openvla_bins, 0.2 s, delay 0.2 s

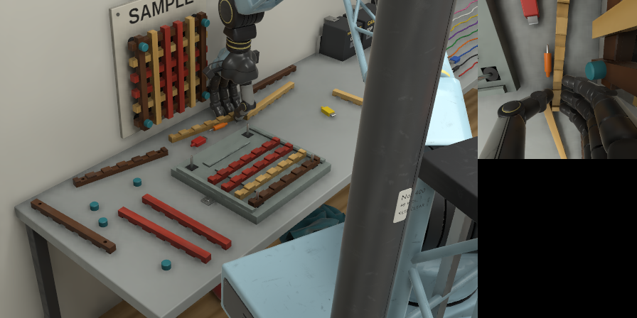R -14 -125 1636, -7 80 60, -62 -51 60, 12, tips 0 -19 176, 30 16 178, 0 16 178, -30 15 178. Camera 1676, 2 -83 -56

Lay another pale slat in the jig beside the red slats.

130 121 122 128 128 128 0 128 128 128 128 128 128 128 128 128 128 128 128
